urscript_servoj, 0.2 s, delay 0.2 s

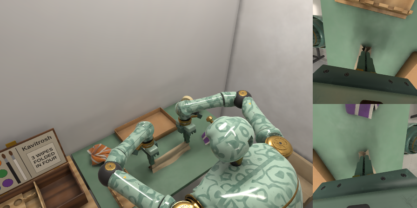R joints 111 30 -102 93 137 -103 3, 518 -133 59, -18 1 -98, -98 0 18, 3. L joints 109 26 -99 92 136 -105 7, 516 104 57, -17 -1 -99, 99 0 -17, 2. Torso joints 201. Base. Camera -163 510 1087, 64 -43 -64, -58 -81 -4
servoj([1.9457, 0.5216, -1.7783, 1.6205, 2.3912, -1.8049, 0.0554]) # right
rq_move(249) # right
servoj([1.9088, 0.4567, -1.7288, 1.6002, 2.3746, -1.8273, 0.1219]) # left
rq_move(250) # left
set_torso([0.201])
set_base([0.000, 0.000, 0.0000])

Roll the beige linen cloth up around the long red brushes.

servoj([1.9182, 0.4514, -1.7860, 1.4304, 2.5085, -1.8915, -0.0233]) # right
rq_move(255) # right
servoj([1.8828, 0.3842, -1.7380, 1.4013, 2.4959, -1.9146, 0.0392]) # left
rq_move(255) # left
set_base([0.000, 0.000, -0.0003])
